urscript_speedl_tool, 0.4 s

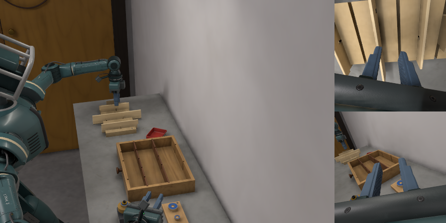R -48 888 1066, 32 0 95, 95 0 -32, 30. L -264 987 1932, 1 100 -1, 6 0 100, 30. Base. Camera 1096, 0 48 88, 100 1 0

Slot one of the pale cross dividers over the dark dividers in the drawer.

speedl(in_tool([0.000, 0.000, 0.000, 0.00, 0.00, 0.00]), a=5) # right
rq_move(186) # right
speedl(in_tool([0.078, 0.221, 0.039, 0.02, 0.00, -0.63]), a=5) # left
rq_move(185) # left
set_base([0.000, 0.000, 0.000])
